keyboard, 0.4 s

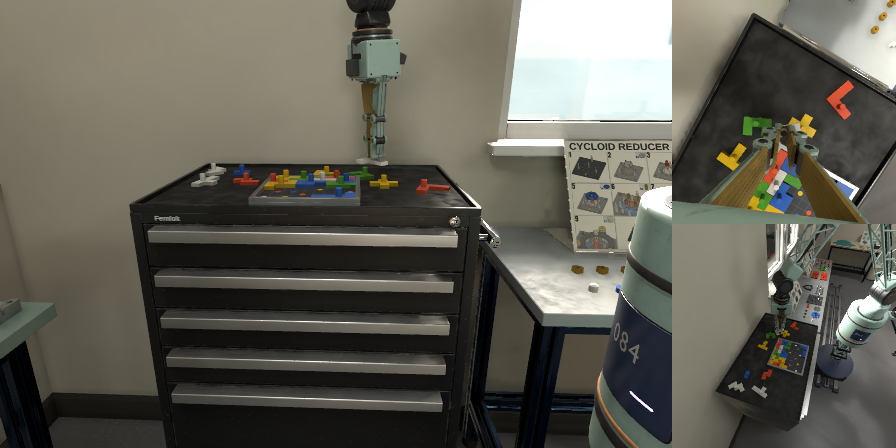R 95 149 1047, 5 100 4, 33 2 -94, 11. Base. Camera 232, 0 31 95, 100 0 0

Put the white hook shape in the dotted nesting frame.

> a44 f2 s92 e27 x11
